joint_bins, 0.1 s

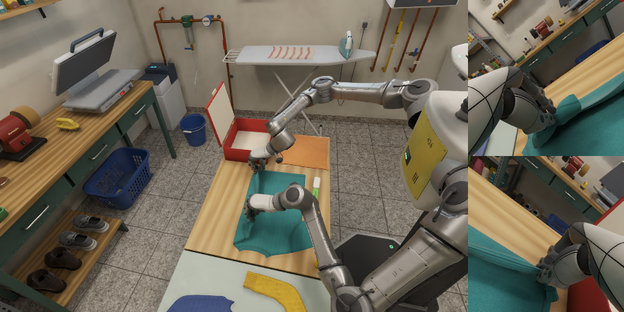R joints 65 46 -69 95 -143 66 -109, 686 -120 51, 9 0 -100, 100 0 9, 0, tips 17 40 136, 25 52 135, 7 52 136, -11 51 132. L joints 33 37 -52 116 -2 -79 68, 649 139 80, 32 0 -95, -95 0 -32, 0, tips 17 -42 135, 26 -55 136, 9 -54 136, -11 -51 132. Torso joints 712. Base. Camera 487 705 934, 25 -69 -67, -96 -25 -10

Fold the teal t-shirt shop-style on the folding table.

125 129 127 137 115 131 137 0 128 128 128 128 128 128 128 128 128 128 128 128 124 127 126 128 121 130 130 0 128 128 128 128 128 128 128 128 128 128 128 128 128 128 128 128
